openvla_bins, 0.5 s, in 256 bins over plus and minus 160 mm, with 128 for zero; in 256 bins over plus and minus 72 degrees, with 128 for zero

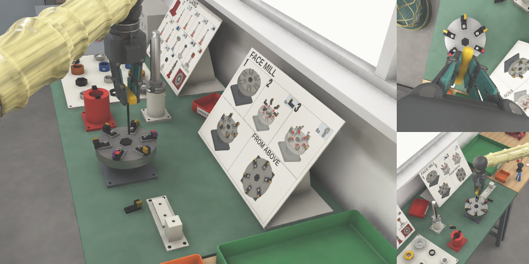R -164 -90 978, -5 84 53, 87 -22 43, 17. Camera 700, 5 -84 -54

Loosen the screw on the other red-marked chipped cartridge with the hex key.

136 122 137 124 214 183 0
